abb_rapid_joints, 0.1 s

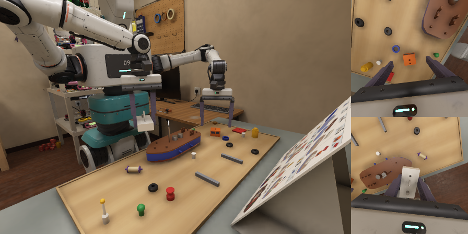R joints 123 29 -112 118 -66 73 112, 356 -94 968, 0 -1 -100, -53 -85 1, 53. L joints 109 51 -117 106 -82 75 -10, 446 253 887, 0 0 -100, -88 -47 0, 116. Torso joints 337. Base. Camera 837 -449 1161, -65 70 -29, 74 67 -3
T_ROB_R: MoveAbsJ [122.9,28.8,-112.4,118.4,-66.4,73.2,112.1], vmax, fine, tool0;
T_ROB_R: g_MoveTo 53.1;
T_ROB_L: MoveAbsJ [108.9,50.7,-117.2,106.4,-81.7,75.0,-10.3], vmax, fine, tool0;
T_ROB_L: g_MoveTo 116.3;
Set_torso [337.2];
Set_base [0.0,0.0,0.0];

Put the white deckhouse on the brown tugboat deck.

T_ROB_R: MoveAbsJ [125.9,22.8,-112.6,114.9,-62.1,71.6,133.6], vmax, fine, tool0;
T_ROB_R: g_MoveTo 43.1;
T_ROB_L: MoveAbsJ [109.0,50.7,-117.2,106.4,-81.6,75.1,-10.4], vmax, fine, tool0;
